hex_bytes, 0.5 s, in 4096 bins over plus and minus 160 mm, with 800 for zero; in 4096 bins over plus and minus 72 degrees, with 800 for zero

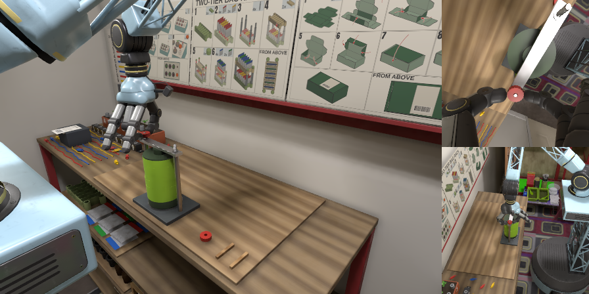R -231 279 780, 0 100 0, -34 0 -94, 30, tips 0 -28 158, 30 124 157, 0 25 160, -30 125 157. Base. Camera 1275, -1 38 93, 100 2 0

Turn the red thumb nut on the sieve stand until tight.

8038018047FC7FE514CDC800800800800800800800800800800800800800800800
